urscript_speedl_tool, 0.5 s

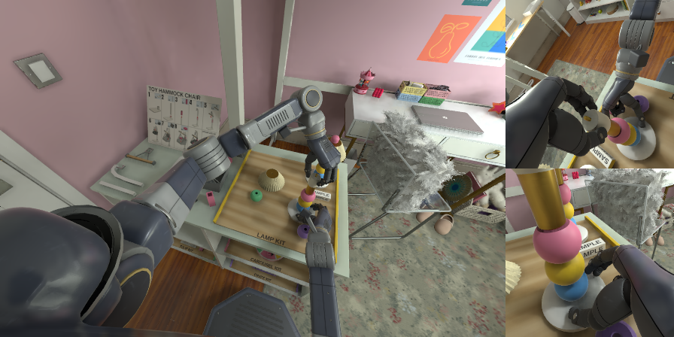R 217 637 332, -28 73 62, 87 -9 49, 58, tips 21 11 124, 24 81 125, 7 87 124, -10 40 63, -21 40 57. L 205 448 356, 1 100 -1, -63 1 78, 25, tips 22 -27 124, 23 -68 125, 5 -66 124, -10 -41 57, -21 -40 52. Base. Camera 678, 1 75 66, 100 -1 0

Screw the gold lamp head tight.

speedl(in_tool([0.000, 0.000, 0.000, 0.00, 0.00, 0.00]), a=5) # right
rq_move(94) # right
set_thumb([0.000, 0.000, 0.000]) # right
set_index([0.000, 0.000, 0.000]) # right
set_middle([0.000, 0.000, 0.000]) # right
set_ring([0.000, 0.000, 0.000]) # right
set_little([0.000, 0.000, 0.000]) # right
speedl(in_tool([-0.001, 0.001, 0.000, 0.00, 0.00, -0.01]), a=5) # left
rq_move(192) # left
set_thumb([0.017, 0.046, 0.014]) # left
set_index([0.002, -0.024, 0.006]) # left
set_middle([-0.002, -0.017, 0.006]) # left
set_ring([0.001, -0.002, -0.002]) # left
set_little([0.000, 0.000, 0.000]) # left
set_base([0.000, 0.000, 0.000])
